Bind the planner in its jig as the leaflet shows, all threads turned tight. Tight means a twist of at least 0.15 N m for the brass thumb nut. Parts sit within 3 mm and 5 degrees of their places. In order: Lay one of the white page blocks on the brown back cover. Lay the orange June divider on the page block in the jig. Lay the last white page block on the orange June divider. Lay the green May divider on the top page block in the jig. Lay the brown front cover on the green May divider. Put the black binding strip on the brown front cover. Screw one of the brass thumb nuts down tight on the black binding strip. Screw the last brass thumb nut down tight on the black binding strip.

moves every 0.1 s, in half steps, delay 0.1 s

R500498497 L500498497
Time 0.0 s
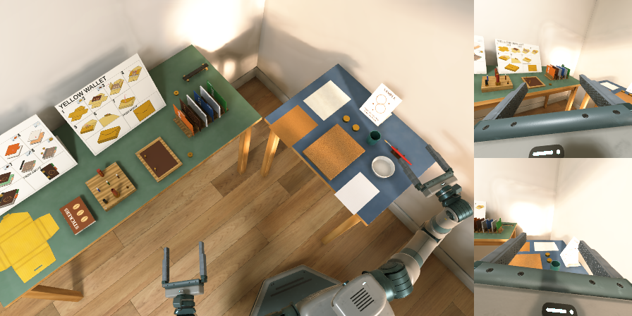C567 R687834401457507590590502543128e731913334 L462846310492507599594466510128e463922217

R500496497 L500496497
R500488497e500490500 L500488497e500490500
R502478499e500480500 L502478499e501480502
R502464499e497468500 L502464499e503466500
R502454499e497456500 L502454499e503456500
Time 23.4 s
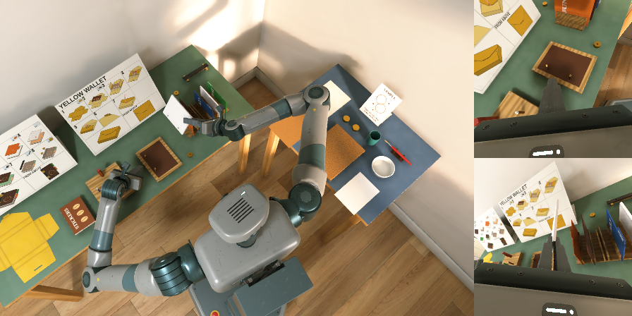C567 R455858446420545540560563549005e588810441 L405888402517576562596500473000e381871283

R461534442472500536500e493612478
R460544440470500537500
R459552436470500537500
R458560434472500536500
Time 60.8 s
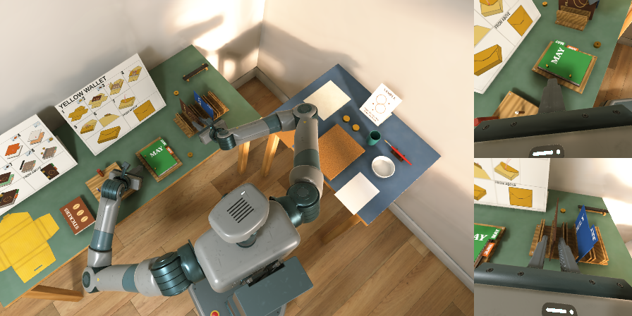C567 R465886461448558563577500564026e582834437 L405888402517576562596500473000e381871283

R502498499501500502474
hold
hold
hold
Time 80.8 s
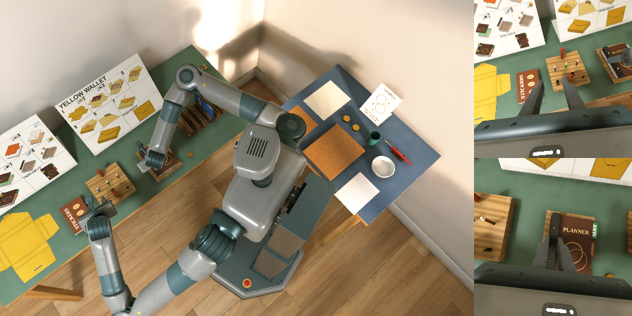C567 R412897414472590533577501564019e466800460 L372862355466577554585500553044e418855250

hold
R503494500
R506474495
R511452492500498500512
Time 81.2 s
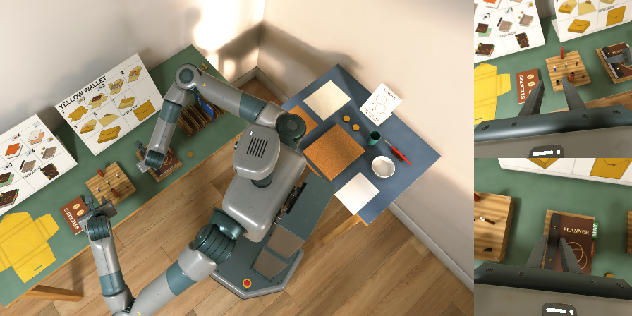C567 R412897414473591532577500564032e467800460 L372862355466577554585500553044e418855250

R517442490502488496500
R524446495506472491500
R530456503508454484500e514448515
R534460509509436476500e521446524
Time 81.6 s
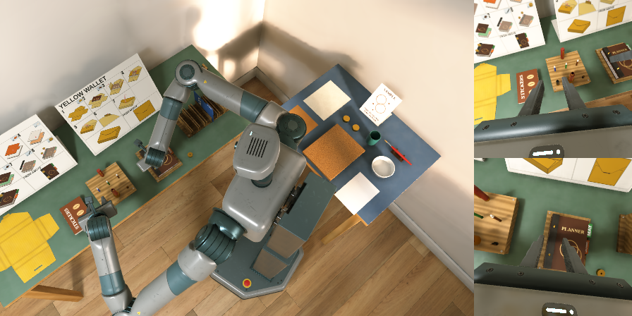C567 R414889412473591532573498568044e467794461 L372862355466577554585500553044e418855250

R541460514512420469500e527440530
R548458517514406465500e532434529
R553456518514398462500e534436529
R555458517516392461500e537442532
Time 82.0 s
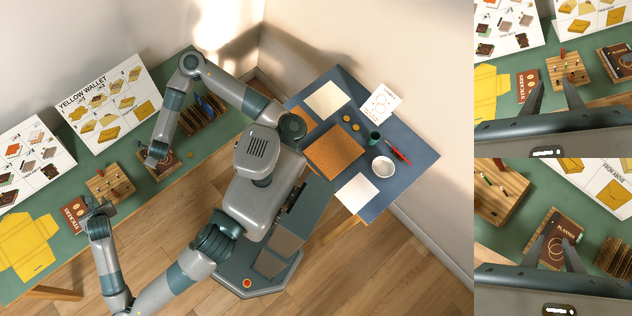C567 R420883414475593526536484592044e472784465 L372862355466577554585500553044e418855250

R555468517514390462500e537454532
R553480518512388466500e537464532
R553492518509388468500
R553498518507386470500
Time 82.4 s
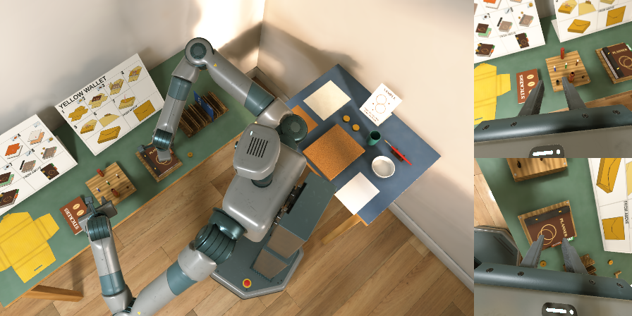C567 R429877417481596520469475592044e478774471 L372862355466577554585500553044e418855250

R556504518506386471500
R556508518505386474500e534492532
R554516519504386475500
R553526518503386478500
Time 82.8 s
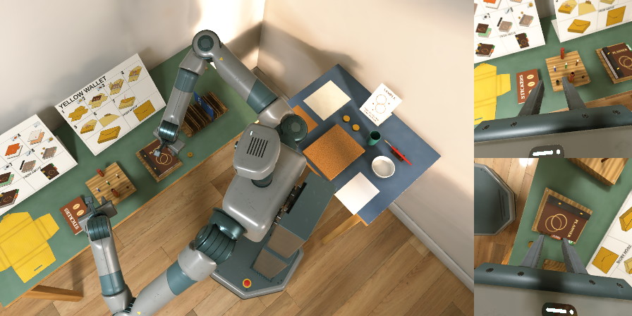C567 R438877420487598513416482551044e485772477 L372862355466577554585500553044e418855250

R555538517500384480500
R555548517497384482500e528534537
R553554518495388484500e524532532
R550552517495396486500e521528524
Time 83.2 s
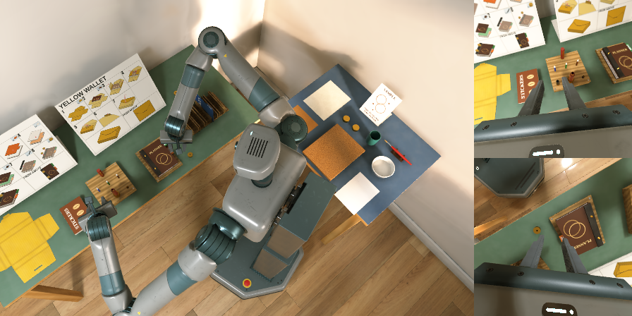C567 R447883423492600506401493486044e490775483 L372862355466577554585500553044e418855250

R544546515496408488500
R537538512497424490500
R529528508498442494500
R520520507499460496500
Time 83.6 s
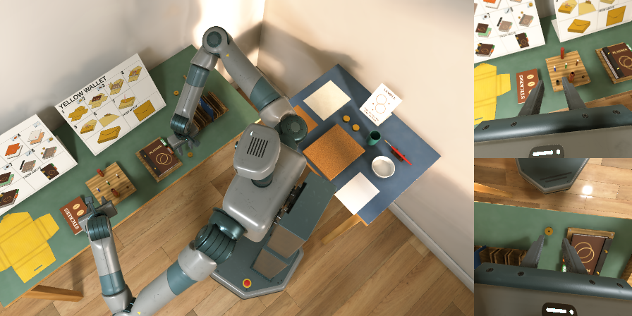C567 R454891425497600501421498439044e493779487 L372862355466577554585500553044e418855250

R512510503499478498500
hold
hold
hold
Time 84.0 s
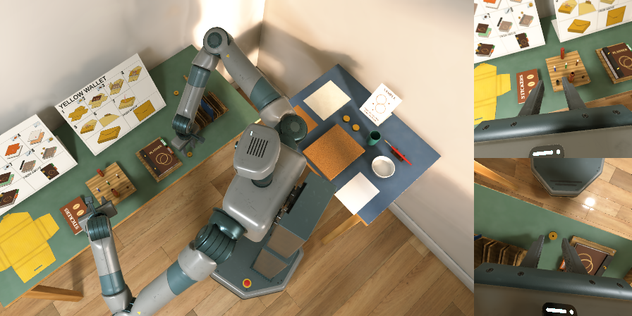C567 R457894426500600500437500422044e494781488 L372862355466577554585500553044e418855250

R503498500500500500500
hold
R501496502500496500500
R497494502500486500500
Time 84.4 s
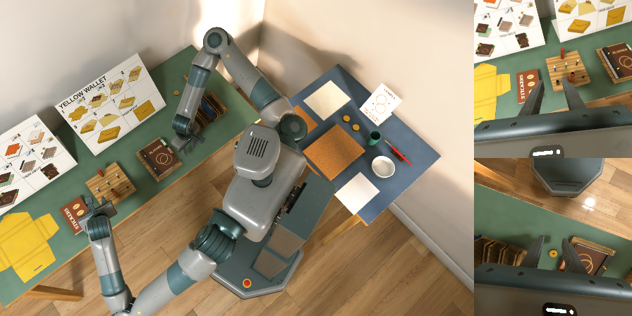C567 R457894426500600500437500422044e494781488 L372862355466577554585500553044e418855250

R490488507500472500500
R484482509500458500500
R480476513500444500500e499480496
R476474515500436500500e501474494
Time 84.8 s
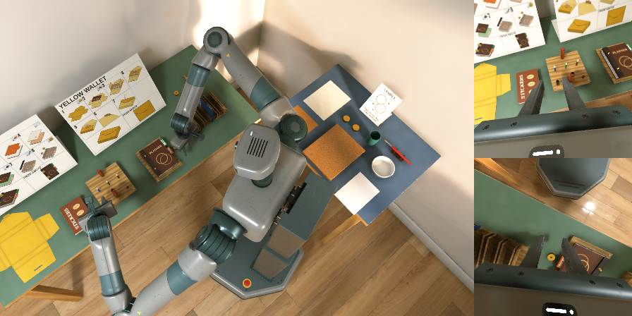C567 R456893427500600500445500416044e494780488 L372862355466577554585500553044e418855250

R475472516500430500500
R475472516500428500500
R474470515500426500500
R474472515500426500500
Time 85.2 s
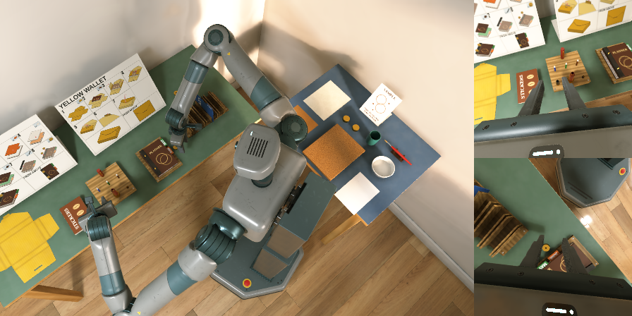C567 R451889429501600500480500402044e494776487 L372862355466577554585500553044e418855250

R476484515500432500500
R480506513500442500500e490512497
R486534511500458500500e485524496
R492552506501476502500
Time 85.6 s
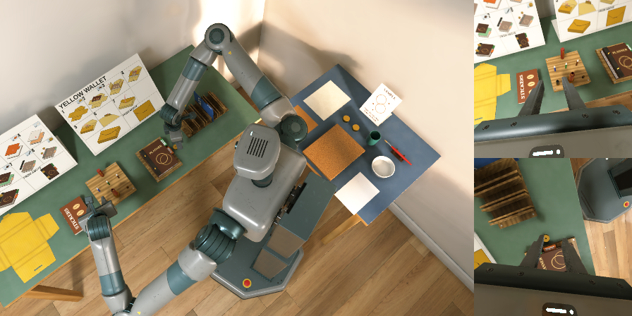C567 R446886432501600500526500403044e495776487 L372862355466577554585500553044e418855250

R500552503
R503532500
hold
hold
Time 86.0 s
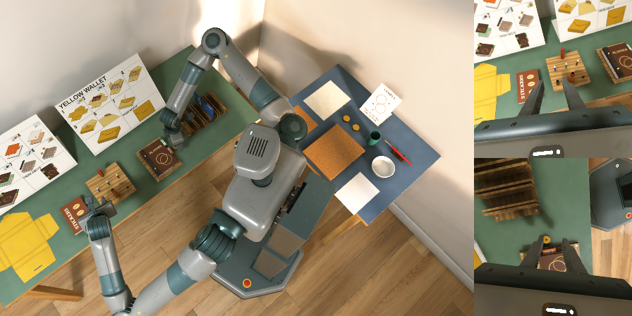C567 R445893433501600500536500407044e492781486 L372862355466577554585500553044e418855250

hold
hold
R490500507
R480500513498500501500
